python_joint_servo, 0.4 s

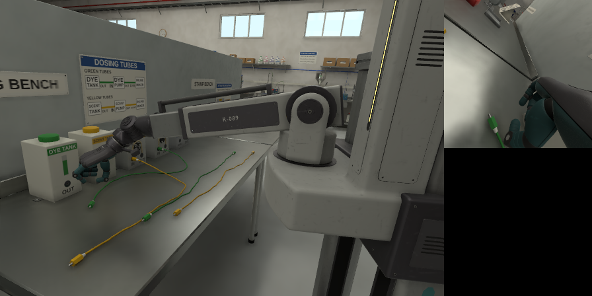R joints 15 78 95 46 -53 -85, 704 -54 82, 24 1 -97, 67 72 18, 13, tips 17 25 104, 17 69 105, 6 37 86, -9 31 78, -18 32 70. Torso joints 682. Base. Camera 212 652 443, 9 -96 -27, -99 -11 6
arm.servo_j([0.264, 1.355, 0.095, 0.809, -0.934, -1.484])
arm.gripper.move(0.013)
arm.move_thumb(0.017, 0.025, 0.104)
arm.move_index(0.017, 0.069, 0.105)
arm.move_middle(0.006, 0.037, 0.086)
arm.move_ring(-0.009, 0.031, 0.078)
arm.move_little(-0.018, 0.032, 0.070)
torso.move(0.682)
base.move(0.000, 0.000, 0.000)

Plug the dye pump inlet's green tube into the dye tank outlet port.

arm.servo_j([0.277, 1.354, 0.116, 0.726, -0.966, -1.149])
arm.move_index(0.017, 0.070, 0.106)
arm.move_middle(0.006, 0.036, 0.087)
arm.move_ring(-0.009, 0.031, 0.079)
